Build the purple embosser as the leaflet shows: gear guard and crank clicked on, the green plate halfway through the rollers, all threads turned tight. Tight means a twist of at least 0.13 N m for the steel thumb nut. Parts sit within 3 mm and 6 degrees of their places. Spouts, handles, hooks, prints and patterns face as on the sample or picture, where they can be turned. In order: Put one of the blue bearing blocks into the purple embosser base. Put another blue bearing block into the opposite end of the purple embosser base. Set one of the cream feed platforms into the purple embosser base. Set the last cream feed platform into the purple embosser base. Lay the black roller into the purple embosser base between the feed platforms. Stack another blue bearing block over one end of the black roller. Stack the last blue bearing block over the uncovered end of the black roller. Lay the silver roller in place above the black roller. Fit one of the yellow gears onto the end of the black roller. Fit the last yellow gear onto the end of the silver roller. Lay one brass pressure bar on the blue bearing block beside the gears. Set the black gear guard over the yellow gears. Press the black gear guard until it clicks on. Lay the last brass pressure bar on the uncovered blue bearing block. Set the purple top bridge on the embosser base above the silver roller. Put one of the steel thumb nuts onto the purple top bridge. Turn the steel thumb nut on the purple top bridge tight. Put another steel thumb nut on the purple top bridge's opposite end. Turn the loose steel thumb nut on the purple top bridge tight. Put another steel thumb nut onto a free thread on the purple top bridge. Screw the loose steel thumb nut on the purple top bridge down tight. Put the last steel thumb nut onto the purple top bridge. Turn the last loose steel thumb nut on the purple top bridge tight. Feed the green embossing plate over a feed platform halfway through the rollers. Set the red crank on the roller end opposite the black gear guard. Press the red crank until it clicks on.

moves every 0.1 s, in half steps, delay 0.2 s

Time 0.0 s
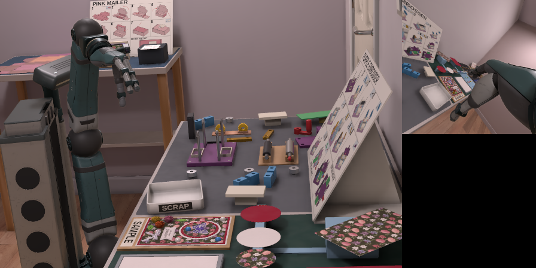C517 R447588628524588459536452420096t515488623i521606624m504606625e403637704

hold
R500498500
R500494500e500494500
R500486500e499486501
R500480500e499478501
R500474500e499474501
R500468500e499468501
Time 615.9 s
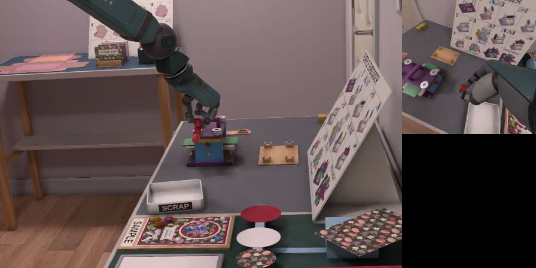C517 R486604618479585548593533483006t516531624i516561626m507545563e409504551

B501500500
B510500500
B525500500
B538500501
B542500501
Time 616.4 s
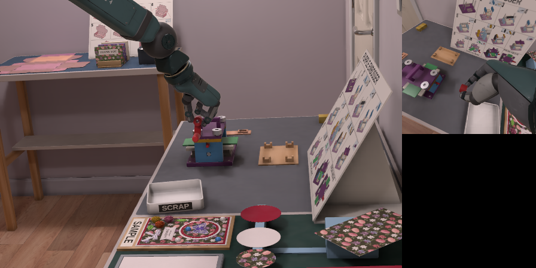C517 R487603620479585549593533483006t516531624i516561626m507545563e410504555

B537500501
B523500500
hold
hold
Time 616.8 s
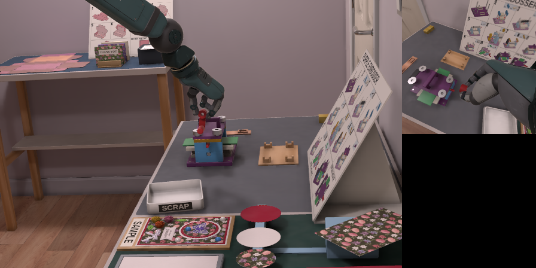C517 R490604638479585548593533483006t516531624i516561626m507545563e412504570

hold
hold
hold
hold
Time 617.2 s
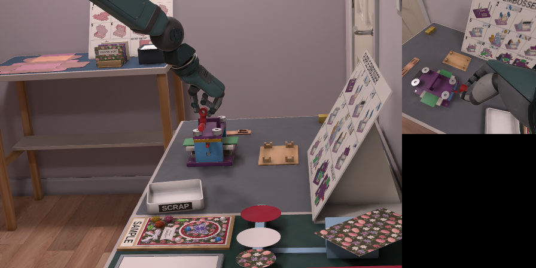C517 R490603637479585548593533483006t516531624i516561626m507545563e412504570

hold
R500514500t500515496
R500532500
R500554500
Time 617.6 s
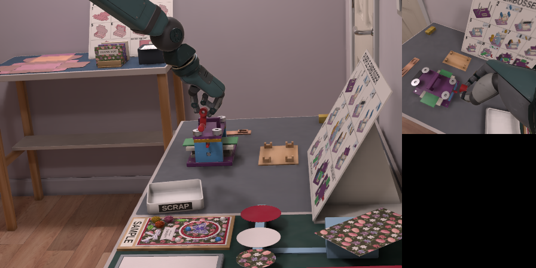C517 R490604637479585548593533483006t516531624i516561626m507545563e413505570

R500572500501502499500
R500582500
R500578500
R499558499500502500500
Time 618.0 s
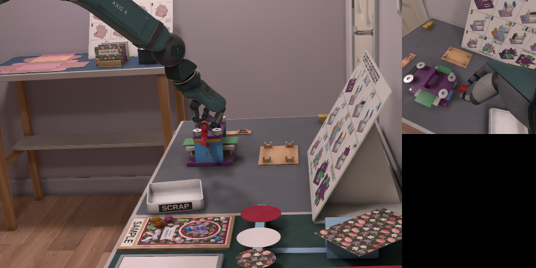C517 R490615637479585549593533483006t514531624i516560626m507545563e414511572

R499536499
R500516500
hold
hold
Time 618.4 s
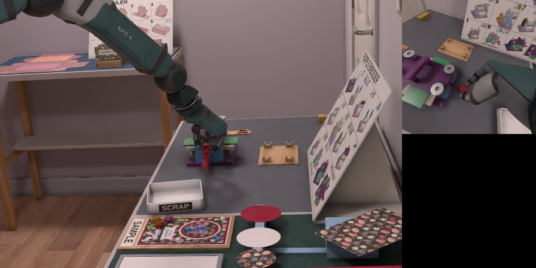C517 R490628638479585549593533482006t514531624i516560626m507545563e416521573

Rt503515495
hold
hold
R500500500500500500500
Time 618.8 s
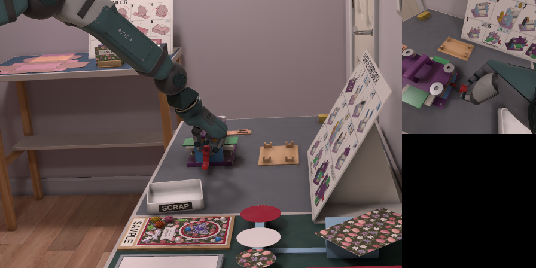C517 R490628638480585549593533482006t515531624i516561626m507545563e416521573

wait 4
R500500503
R500502508503502500500
R500502511
R502500513
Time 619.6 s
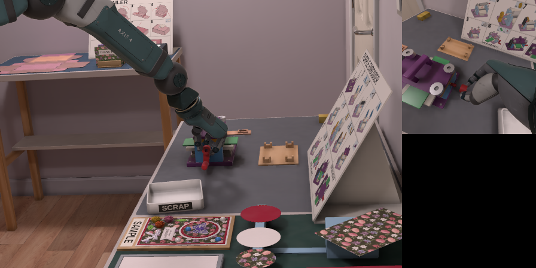C517 R490628638480585549593533482006t515531624i516561626m507545563e416522573

R502498513
R502500510503500500500
R500500508
R502500507
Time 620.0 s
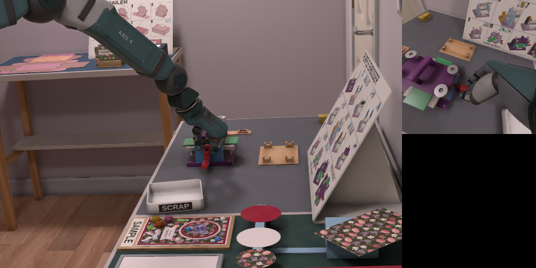C517 R490628640480584550593533482006t515531624i516561626m507545563e416524574

R502500504
hold
hold
R502498510503502500500
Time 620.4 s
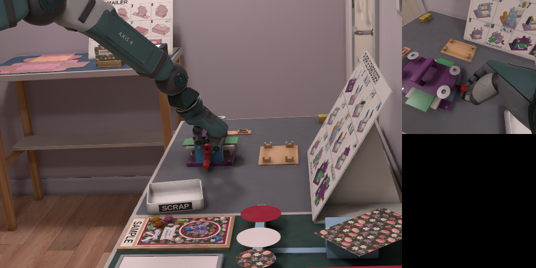C517 R491629642480584551593533482006t514531624i516561626m507545563e416525574

R503500517
R502500518
R500500514501500499500t506515496
R502500513
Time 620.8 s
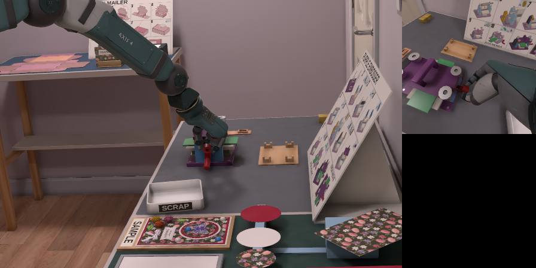C517 R491629643481583552592533481006t512531624i516561626m507545563e416526575

R500502511
hold
Rt509515496
R501502501500500500500
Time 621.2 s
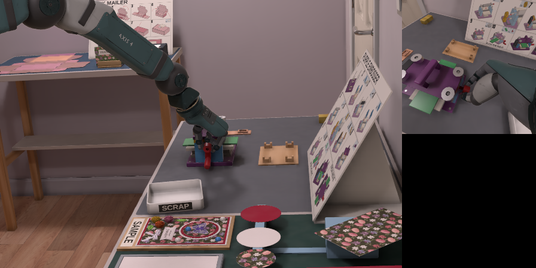C517 R491629644481583553593533482006t511531624i516561626m507545563e415527575

hold
hold
R500500506
hold
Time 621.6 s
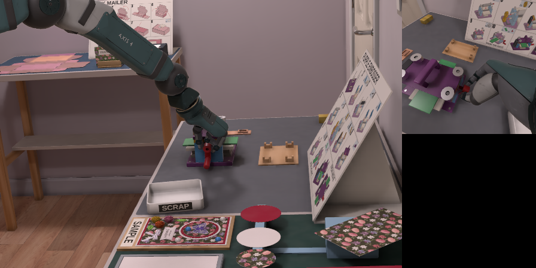C517 R491629644481583552593533482006t513531624i516560626m507545563e416526575

Rt505510498i501490497
R502502504t501502499i500498499
Rt500498500i500501500
R500500506t500496500i500504500
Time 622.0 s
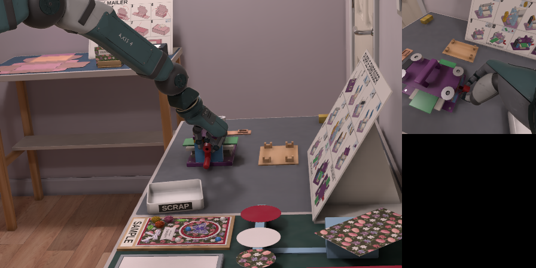C517 R491629644481583553593533482006t513531624i515561626m507545563e415526575

R500500503t501494500i500508500m500500501
Rt502492500i500510499m500500504
Rt502496501i500506500m500500506
R501500499t502499500m499500506
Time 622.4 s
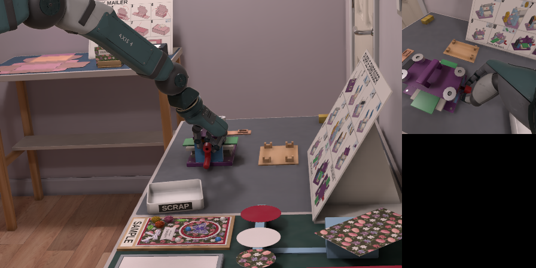C517 R491629645481583553593533482014t513526624i515566626m507545563e415527575

R501500496t501501500m499500506
R497498486m500499505
R492494479m500500502
R490492479500500500500m500500502
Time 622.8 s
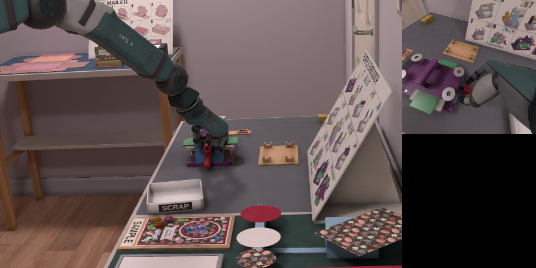C517 R491629644481583553593533482019t515523624i515571626m506544570e416526575

R481496485500500500500m500500502
R473496499
R473498511501498501500
R485498516
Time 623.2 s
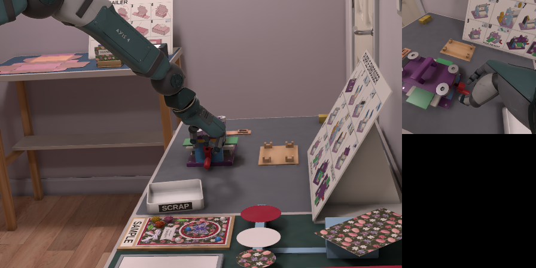C517 R488628640482583553593532481018t515524624i515571626m506544573e415520574

R496500518500498500500
R501500520i500499500
R501500520500498500500
R501500520
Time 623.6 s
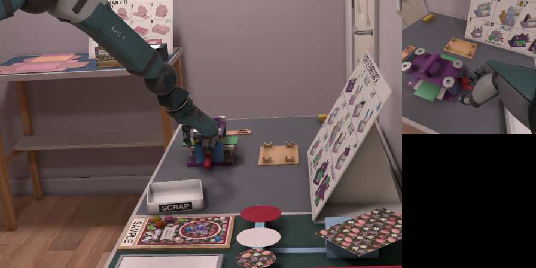C517 R485627642481583553593533482018t515524624i514571625m506544574e414520575

hold
hold
R499498521i502498500
R499498524i502497500
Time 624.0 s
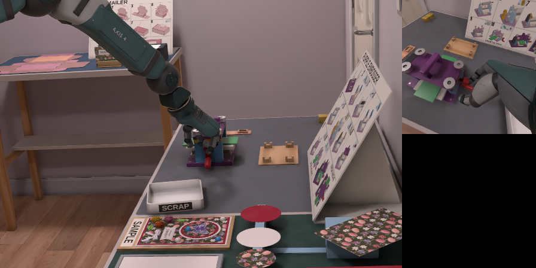C517 R486628642480583552592534482019t515524624i514572625m506544574e414520575

R499498527501496496500
R499496530
hold
Ri503496499
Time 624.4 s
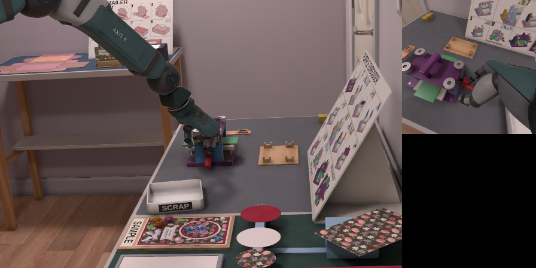C517 R486628643480583552592534482019t515524624i514572625m506544574e414521575

hold
hold
R498496531i503495500
R500496535503496497500
R500496538
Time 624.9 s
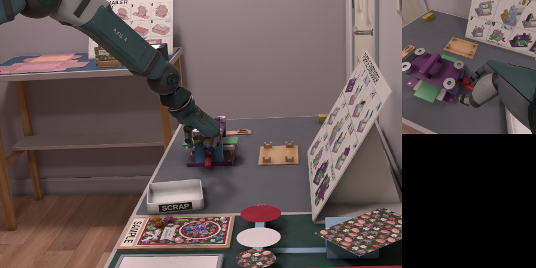C517 R486628643480583552592534482019t515524624i514572625m506544574e414521576

R498494540
Ri504495501
hold
hold
Ri504494500
